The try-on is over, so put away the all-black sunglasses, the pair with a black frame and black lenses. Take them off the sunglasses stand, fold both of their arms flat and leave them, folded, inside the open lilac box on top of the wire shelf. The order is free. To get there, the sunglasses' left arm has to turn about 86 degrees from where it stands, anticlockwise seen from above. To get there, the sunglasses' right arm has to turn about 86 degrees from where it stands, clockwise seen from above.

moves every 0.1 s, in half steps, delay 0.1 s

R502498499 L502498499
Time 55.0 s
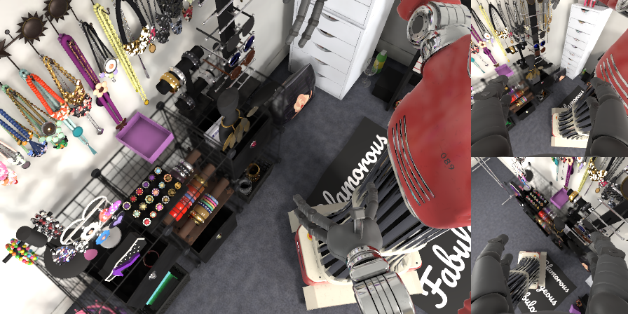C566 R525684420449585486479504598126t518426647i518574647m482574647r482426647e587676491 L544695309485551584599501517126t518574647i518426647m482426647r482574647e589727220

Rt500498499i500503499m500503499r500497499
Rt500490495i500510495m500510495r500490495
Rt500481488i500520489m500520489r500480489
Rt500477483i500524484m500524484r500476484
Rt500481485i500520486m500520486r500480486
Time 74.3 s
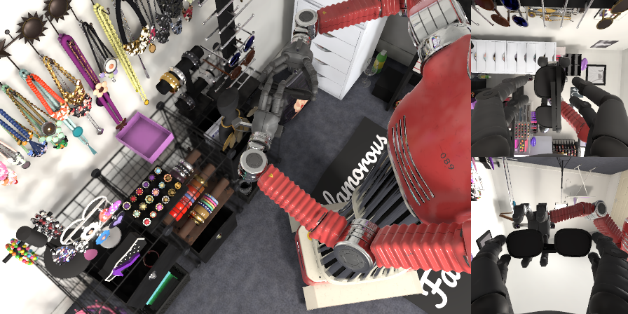C566 R528738407473500404596501473126t518424645i518575646m482575646r482423645e624726477 L519740406528501596500400501068t518542647i518459646m482459647r482541646e566744298

Lt500496500i500505500m500505500r500495500
Lt500495500i500505500m500505500r500495500
Lt500495500i500505500m500505500r500495500
Lt500495500i500505500m500505500r500495500
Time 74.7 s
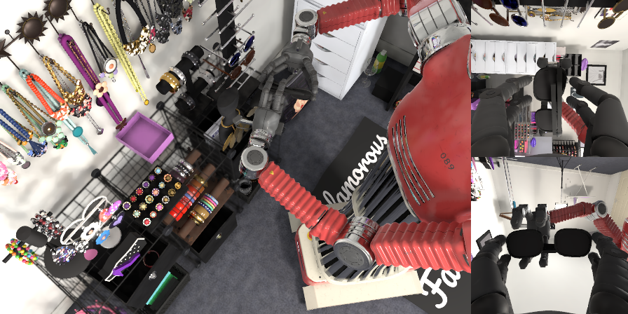C566 R528738407473500404596501473126t518424645i518575646m482575646r482423645e624726477 L519740407528501596500400501057t518537647i518464646m482463647r482536647e566744299

Lt500495500i500505500m500505500r500495500
Lt500495500i500505500m500505500r500495500
Lt500495500i500505500m500505500r500495500
Lt500499500i500501500m500501500r500499500
Lt500495499i500507499m500507499r500493499
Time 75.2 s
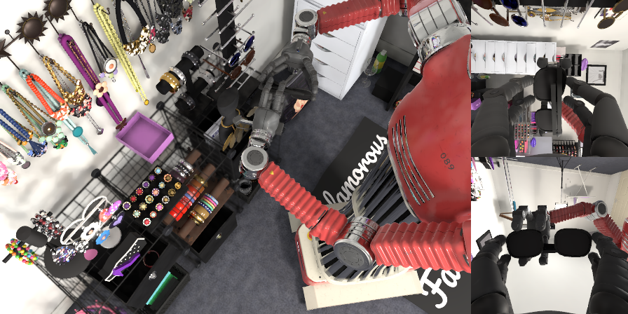C566 R528738407473500404596501473126t518424645i518575646m482575646r482423645e624726477 L519740407528501596500400501046t518531646i518469646m482469646r482531646e566744299

Lt500491498i500514497m500514497r500487497
Lt500487496i500518495m500518495r500482495
Lt500488497
Rt500521506i500469507m500469507r500532507 Li500517496r500483496
Rt500507503i500490504m500490504r500511504
Rt500499500i500501500m500501500r500499500
hold
Rt500499500i500500499m500500499r500499499
Ri500500499m500500499r500500499
Rt500498499i500502498m500502498r500498498
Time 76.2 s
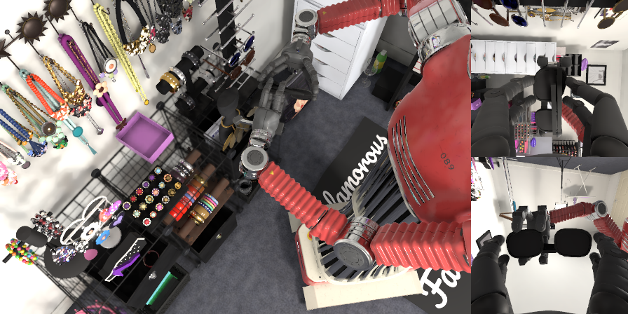C566 R528738407473500404596501473126t518421644i518578644m482578644r482421644e624726477 L519740407528501596500400501046t518531646i518469646m482469646r482531646e566744299

Rt500493495i500507495m500507495r500493495
Rt500491493i500511493m500511493r500490493
Rt500494495i500508495m500508495r500493495
Rt500498498i500504498m500504498r500497498
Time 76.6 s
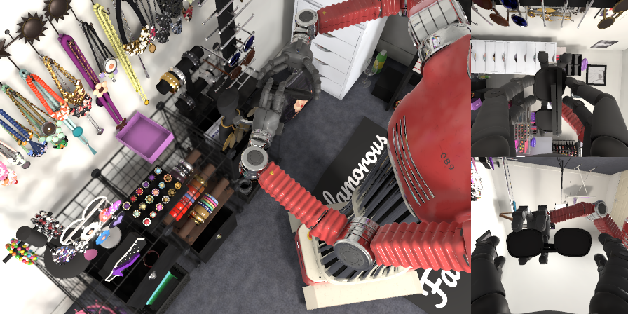C566 R528738407473500404596501473126t518413638i518586639m482586639r482413638e624726477 L519740407528501596500400501046t518531646i518469646m482469646r482531646e566744299

Rt500501501i500500501m500500501r500501501
R503498501i500499501m500499501
R506498517
R511498536
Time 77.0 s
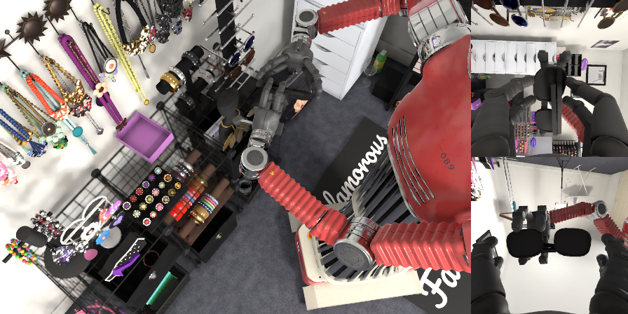C566 R528738410473500404596500473126t518414639i518586639m482586639r482414639e625726477 L519740407528501596500400501046t518531646i518469646m482469646r482531646e566744299

R514498544
R512496540
R509496524
hold
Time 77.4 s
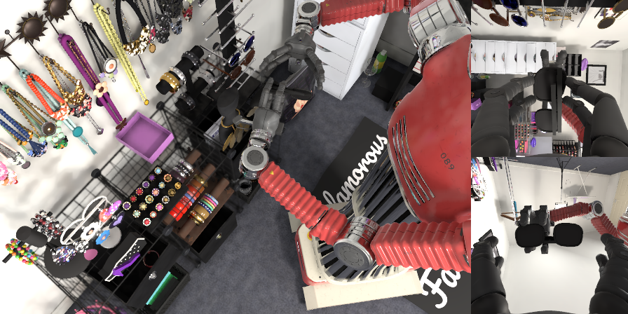C566 R530738417473500404596501473126t518414639i518586639m482586639r482414639e627724478 L519740407528501596500400501046t518531646i518469646m482469646r482531646e566744299

hold
R500498500
R500498500499500498500t500502501i500498501m500498501r500501501
R502498499495500491500t500506504i500494504m500495504r500505504
R504500499492502484500t500509505i500491505m500491505r500508505
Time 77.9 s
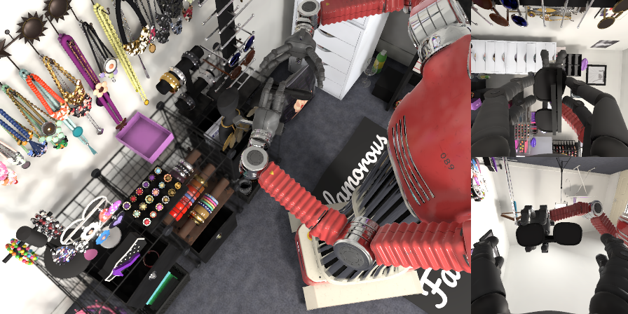C566 R530738417473499404596497473126t518416641i518584640m482585640r482415640e627724478 L519740407528501596500400501046t518531646i518469646m482469646r482531646e566744299

R506500500490504478500t500511506i500489506m500489506r500511506
R508498499488504472500t500510504i500489504m500488504r500511505
R508498499485506469500i500490503m500489503r500511503
R508500499485506469500t500505500i500491501m500491501r500510501
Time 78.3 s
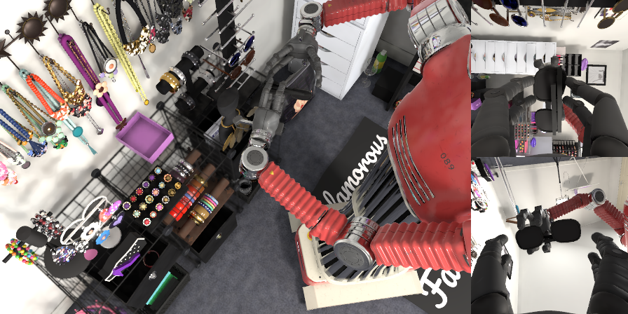C566 R532738417469496405593476471126t518428646i518572646m482571646r482427646e630722478 L519740407528501596500400501046t518531646i518469646m482469646r482531646e566744299

R508500497485506469500t500504500i500491500m500491500r500510500
R508498497487504469500t500505500i500490500m500490500r500509500
R508498499486504467500t500506500i500489500m500490500r500510500
R506498500485506469500t500508500i500489500m500489500r500510500
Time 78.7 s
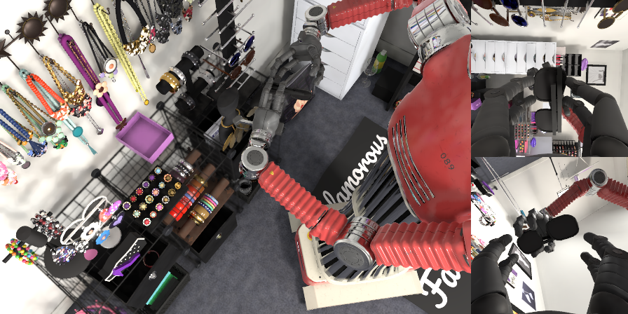C566 R533739416464494407582451471109t518435647i518559646m482559646r482440646e633718479 L519740407528501596500400501046t518531646i518469646m482469646r482531646e566744299

R508498497485506469500t500509500i500494500m500494500r500511500
R507500495484506468500t500509500i500495500m500495500r500506500
R507500495484506468500t500509500i500495500m500495500r500505500
R507498495485504469500t500504500i500498500m500498500r500502500
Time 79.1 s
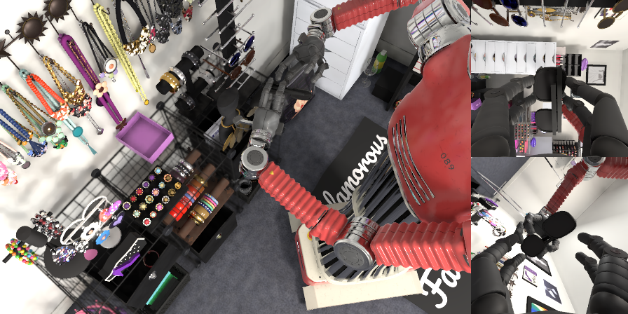C566 R534739416458493409566429475090t518446647i518552646m482552646r482449646e635715480 L519740407528501596500400501046t518531646i518469646m482469646r482531646e566744299

R507498495487504469500t500503501i500488500m500487500r500513500e513488500
R507498495486506467500t500498500i500499500m500499500r500501500e519498493
R506498494485506469500t500502500e521506488
R506498494485504469500t500503499i500504500e519506489
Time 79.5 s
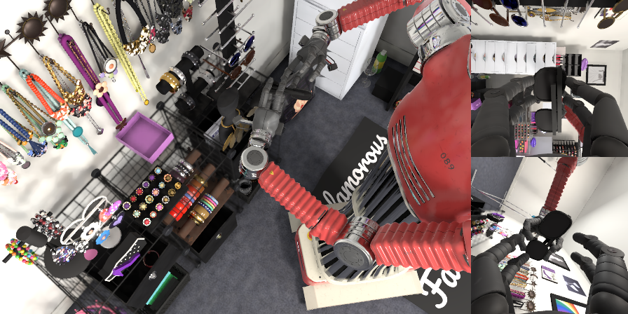C566 R535739414452494412543411483084t518448647i518548646m482548647r482453646e639714479 L519740407528501596500400501046t518531646i518469646m482469646r482531646e566743299

R506498494485504469500m500502500e519504489
R506500494487506469500t500502500e519504489
R505498492486506467500e519502489
R507498491485506469500e517502489
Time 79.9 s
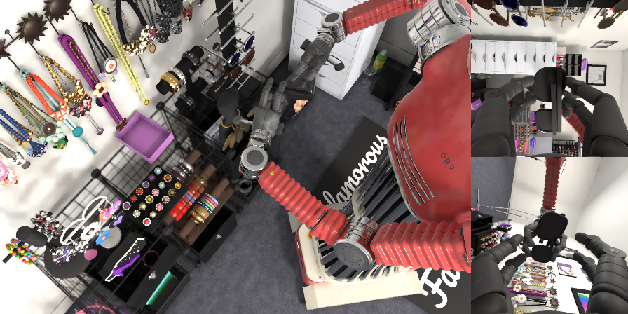C566 R536739413448496415522403491082t518451647i518549646m482549646r482451646e643715476 L519740407528501596500400501046t518531646i518469646m482469646r482531646e566743299

R506498494486504473500e516502490
R505498496489504476500e514504491
R503498497491504480500e511500494
R502498495492502484500e509502495
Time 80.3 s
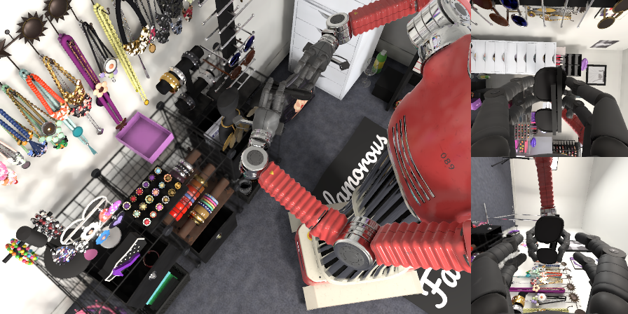C566 R537739412445498417504400499082t518451647i518549646m482549646r482451646e646715475 L519740407528501596500400501046t518531646i518469646m482469646r482531646e566743299

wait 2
R501498502500500500500
hold
R501498497t500502500i500498500m500498500r500502500
R502498487t500505500i500495500m500495500r500506500
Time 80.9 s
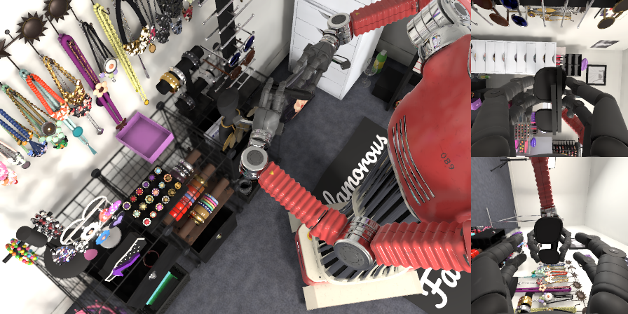C566 R537739412445499417500400501081t518451647i518549646m482549646r482452646e647715474 L519740407528501596500400501046t518531646i518469646m482469646r482531646e566743299

R499500475503500501500m500495500
R496500472i500495500m500495500r500506500
R492498473t500502500i500495500m500495500r500505500
R491498480t500503500i500495500m500495500r500505500
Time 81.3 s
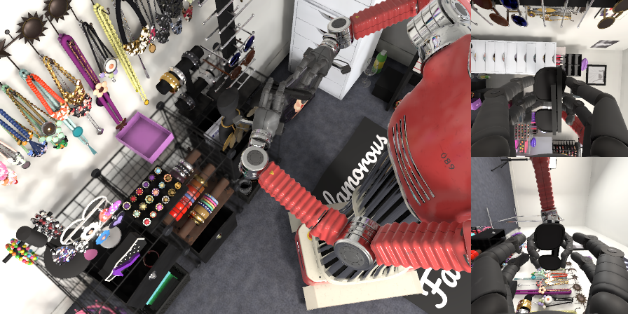C566 R536740406445499417501400500071t518456647i518543646m482543646r482458646e645716475 L519740407528501596500400501046t518531646i518469646m482469646r482531646e566743299

R492498484t500504500i500495500m500495500r500505500
Rt500505500i500495500m500495500r500505500
Rt500505500i500495500m500495500r500505500
R500498500t500505500i500495500m500495500r500505500
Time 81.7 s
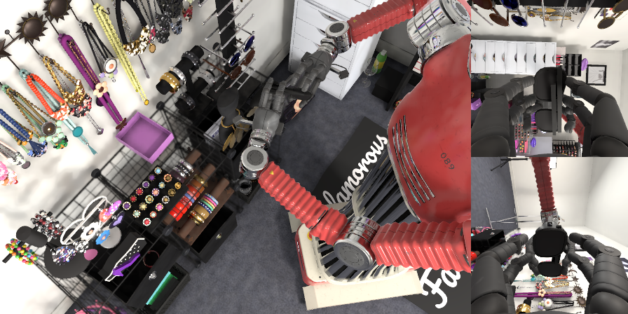C566 R535740404445499417501400500060t518461647i518537646m482537646r482464646e643717475 L519740407528501596500400501046t518531646i518469646m482469646r482531646e566743299

Rt500505500i500495500m500495500r500505500
Rt500505500i500495500m500495500r500505500
Rt500505500i500495500m500495500r500505500
Rt500505500i500495500m500499500r500500501
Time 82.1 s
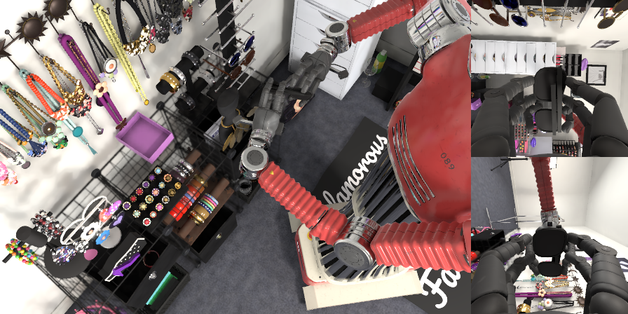C566 R535740404445500417501400500050t518466647i518532647m482533647r482468646e643717475 L519740407528501596500400501046t518531646i518469646m482469646r482531646e566743299

Rt500505500i500495500m500501500r500499500
Rt500505500i500501500
Rt500504499i500494499m500493499r500508498
Rt500508498i500486497m500486497r500514497
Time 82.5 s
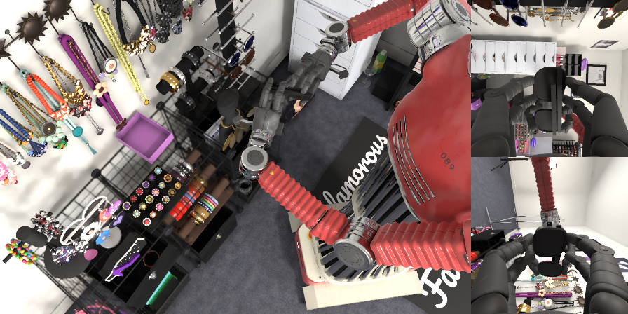C566 R535740404445500417501400500045t518471647i518532647m482533647r482468646e643717475 L519740407528501596500400501046t518531646i518469646m482469646r482531646e566743299

Rt500511496i500479494m500480495r500519495
Rt500511497i500481495m500482496r500517496 Lt500491498i500513497m500513497r500487497
Lt500497499i500504499m500504499r500496499
Ri500483496 Lt500501500i500499500m500499500r500501500
hold
Lt500501500r500501500
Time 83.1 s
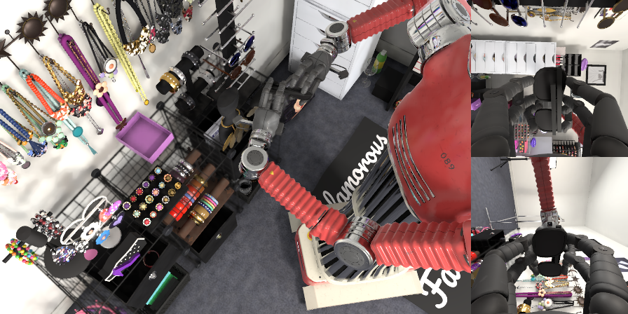C566 R535740404445499417501400500042t518471646i518529646m482531646r482470646e643717475 L519740407528501596500400501050t518533646i518467646m482467647r482533646e566743299

Lt500501500i500499500m500499500r500501500
Lt500503500i500497500m500498500r500503500
Lt500507500i500493500m500493500r500507500
Lt500509500i500490500m500491500r500509500
Lt500511500i500489500m500489500r500511500
Lt500509500i500490500m500490500r500510500
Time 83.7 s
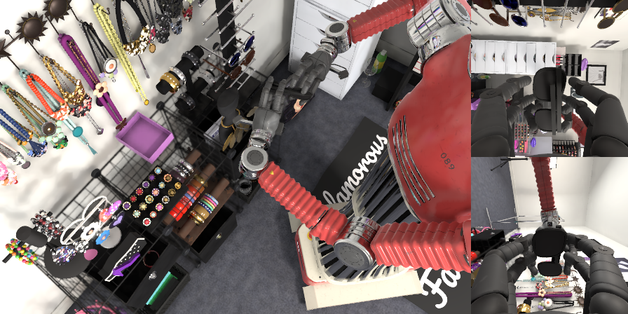C566 R535740404445500417501400500042t518471646i518529646m482531646r482469646e643717475 L519740407528501596500400501065t518541647i518460647m482460647r482540646e566743299

Li500494500
hold
hold
R501496504500502500500 L499498498
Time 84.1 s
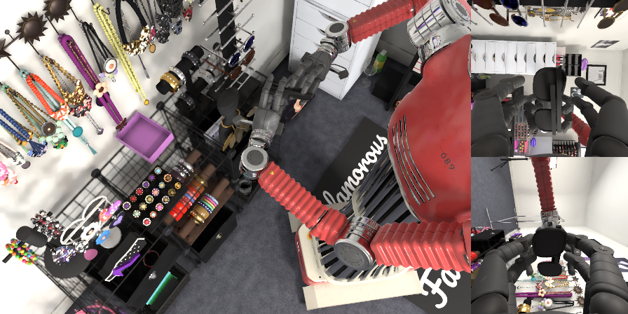C566 R535740404445500417501400500042t518471646i518529646m482531646r482469646e643717475 L519740407528501596500400501079t518548647i518452647m482452647r482548646e566743299

R502494518499506504500 L496498482
R503490531499510509500 L491498463
R489480534501520515500 L488498443
R470472530501528521500 L484500427
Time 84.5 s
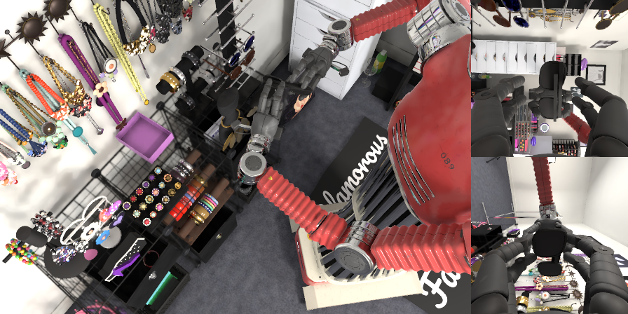C566 R533737411436495424509400499042t518471646i518529646m482531646r482469646e648719471 L517740397528501596501400501079t518548647i518452647m482452647r482548646e566744294

R453466523501536527500 L486506414
R444462516502540529500 L487510405e512514445
R440458511501544527500 L489514400e516512443
R437456508503546526500 L492514401e514508444
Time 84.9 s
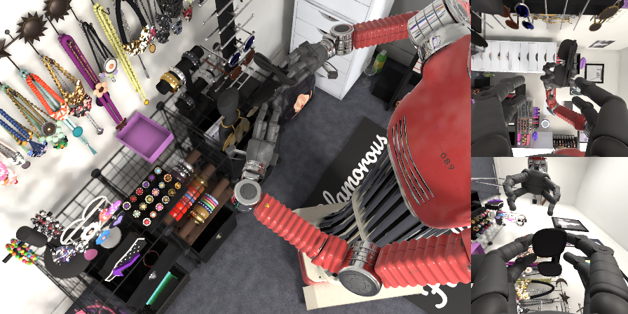C566 R520728415418480446528404492042t518471646i518529646m482531646r482469646e650734458 L514743376528501596500400501080t518548647i518452647m482452647r482548646e568747281

R435458502504546524500 L493512411
R432456499504548524500 L493510422
R431452497505548519500 L495508438
R435450496505550515500 L496506455
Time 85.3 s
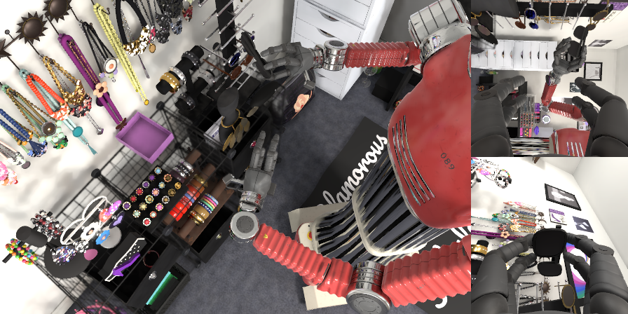C566 R504718415409467477538411476042t518471646i518529646m482531646r482469646e640752440 L513745360528501596500400501080t518548647i518452647m482452647r482548646e571747271

R437450497507550512500 L498502477
R437450495506552511500 L499500492
R440452492506552504500
R440450488504552499500e395530408
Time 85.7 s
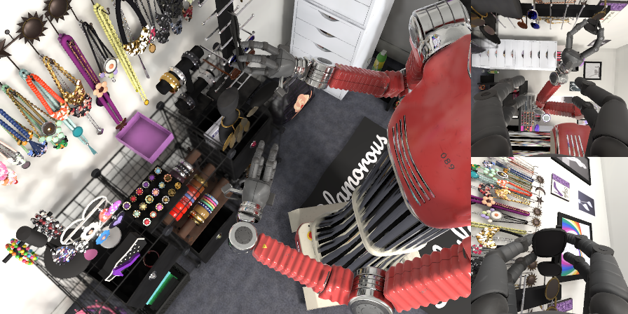C566 R490707415408462513530414458042t518471646i518529646m482531646r482469646e621764418 L512746358528501596500400501080t518548647i518452647m482452647r482548646e571747269

R442450487504550494500e388516415 L503496501
R444450486506548487500e386504407
R446450481506548481500e382490404
R447452477506546476500e382476402
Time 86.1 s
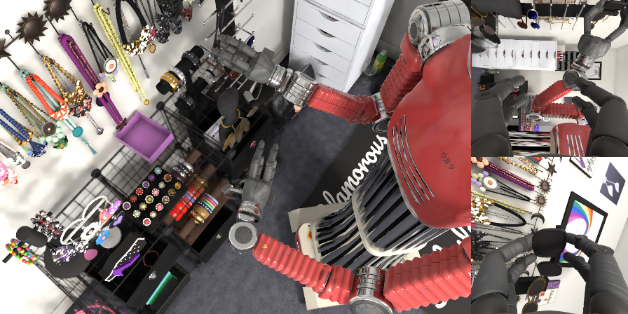C566 R478697413416470544503415448042t518471646i518529646m482531646r482469646e595765398 L512745359528501596500400501080t518548647i518452647m482452647r482548646e571747269

R448454479506540470500e382464420
R448460480505536462500e382456449
R449466482506530457500e385446465
R448474485505524454500e392442477
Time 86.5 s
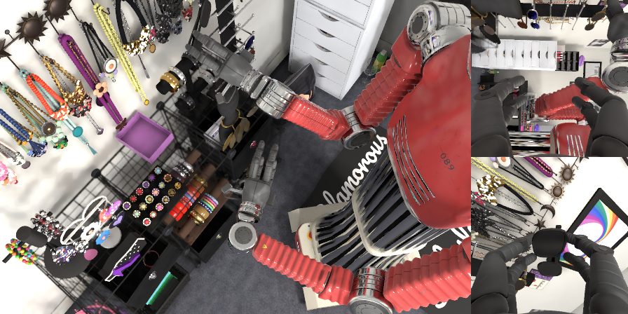C566 R468691409423487562471420447042t518471646i518529646m482531646r482469646e570756385 L512745359528501596500400501080t518548647i518452647m482452647r482548646e571747269

R446480486504516452500e403436473
R444486486505510449500e416432469
R444494486504504447500e421432486
R440498488502500446500e423430498
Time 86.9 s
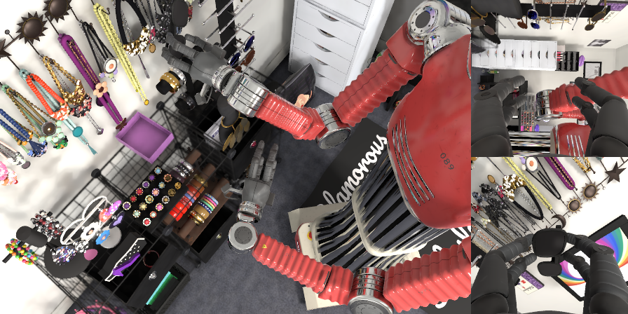C566 R455689406429513569439440449042t518471646i518529646m482531646r482469646e550742380 L512746358528501596500400501080t518548647i518452647m482452647r482548646e571747269

R440506492501494449500
R438510495499490449500
R439514496496486448500
R439518503497482450500
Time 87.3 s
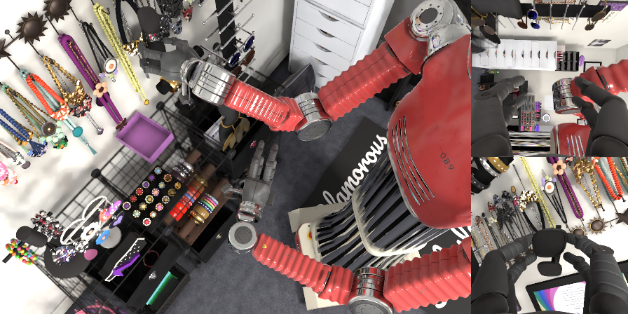C566 R441692405436540565423467445042t518471646i518529646m482531646r482469646e537725378 L512746358528501596500400501080t518548646i518452647m482452647r482548646e571747269

R441524507494478453500
R440526511492476454500
R443526512491474457500
R447528513489470459500
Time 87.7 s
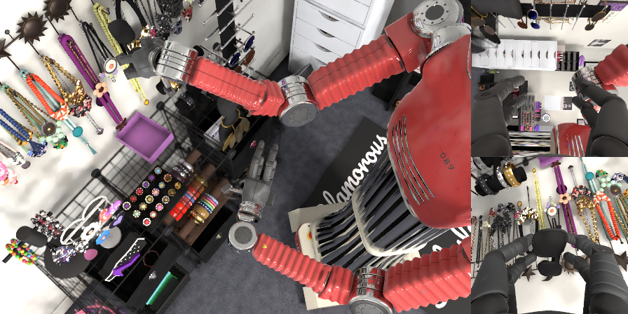C566 R426700407446568550428494430042t518471646i518529646m482531646r482469646e527709382 L512746358528501596500400501080t518548647i518452647m482452647r482548646e571747269

R455528512490470465500
R464526511490472472500
R474520510493478479500
R484514508495482485500
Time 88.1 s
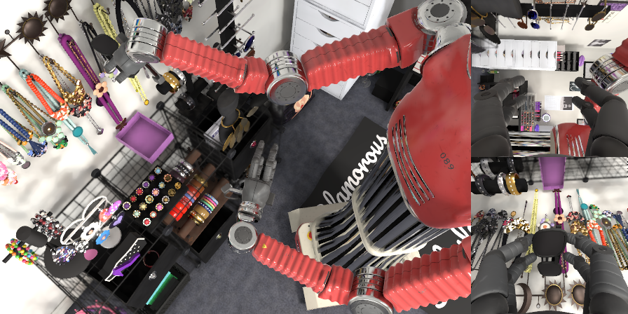C566 R419706408452580537441502419042t518471646i518529646m482531646r482469646e521695389 L512746359528501596500400501080t518548647i518452647m482452647r482548646e571747269

R494506502
hold
R502496499
hold
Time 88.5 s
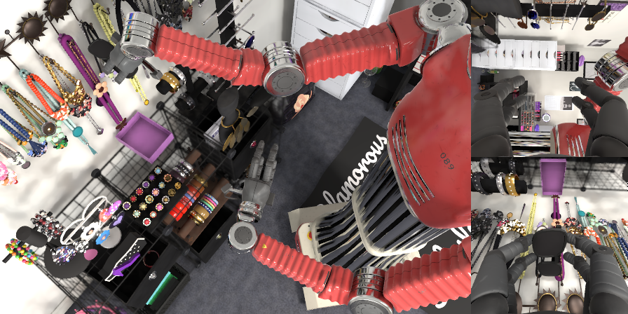C566 R418707408453582534445503417042t518471646i518529646m482531646r482469646e521693390 L512746358528501596500400501080t518548647i518452647m482452647r482548646e571747269

hold
hold
R503496501500498500500
R503496503
hold
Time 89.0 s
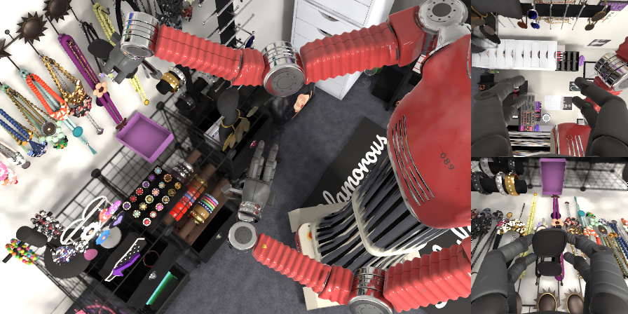C566 R418707408453582533445503416042t518471646i518529646m482531646r482469646e521693390 L512746358528501596500400501080t518548647i518452647m482452647r482548646e571747269

hold
hold
L503498501
R502502499e499504503 L503504501e500508500
R502510499e499514503 L503512501e501514496
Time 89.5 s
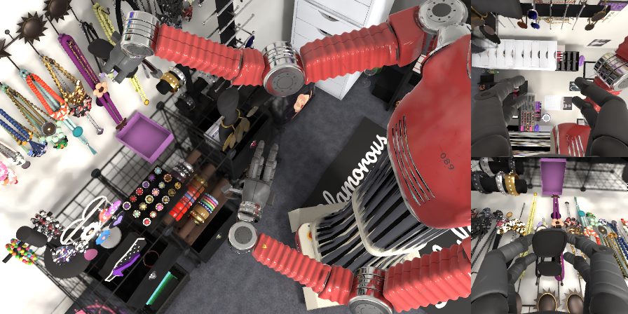C566 R418708409453582533445503416042t518471646i518529646m482531646r482469646e520693390 L512746359528501596500400501080t518548647i518452647m482452647r482548646e571747270

R503518501e499522504 L502518499e500520494
R503522501e499528504 L502522499e499526496
R503528501e499534504 L503528501e499532496
R502536499e499540504 L503536501e499538496
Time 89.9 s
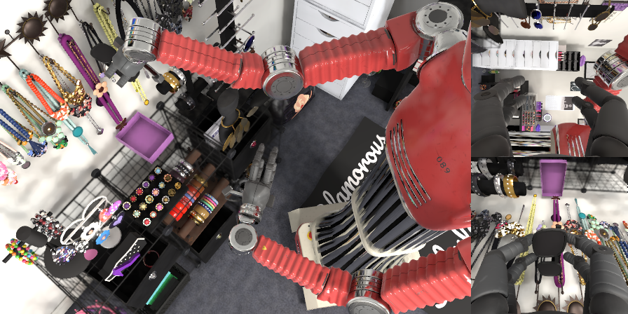C566 R418714409453582533445503416041t518471646i518529646m482531646r482469646e520700391 L512752359528501596500400501080t518548647i518452647m482452647r482548646e571753269

R502542499e499546504 L502542499e499540496
R503548501e499550504 L502548499e499542498
R503544501e499548503 L502544499e499540498
R504538501e499542503 L503538501e499540496
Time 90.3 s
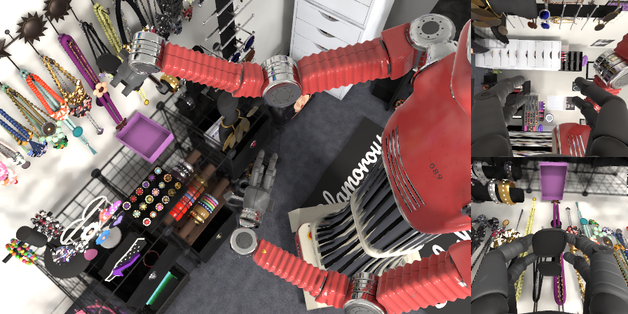C566 R418725409453582533445503416041t518471646i518529646m482531646r482469646e520710392 L512763359528501596500400501080t518548647i518452647m482452647r482548646e571762268

R504532501e497540503 L503534501e499538496
R503534501e499540503 L502534499e499538498
R502536499e498540501 L502534499e499540498
R502534499e496538501 L503534501e499540496
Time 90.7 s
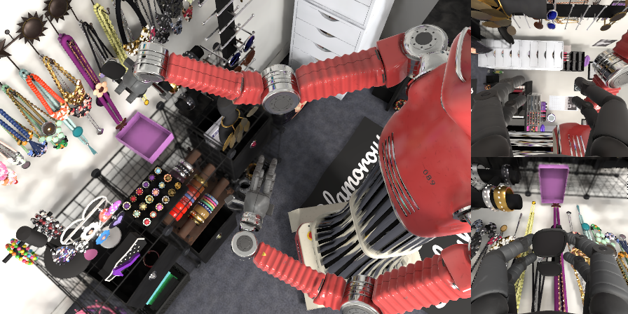C566 R418734409453582533445503416041t518471646i518529646m482531646r482469646e520720392 L512772359528501596500400501080t518548647i518452647m482452647r482548646e570770268

R502534499e496540501 L503536501e499540496
R503536501500500500500e496542501 L502536499e499540496
R503536501e496542501 L502536499e499542496
R502536499e496544501 L500538500e499542498
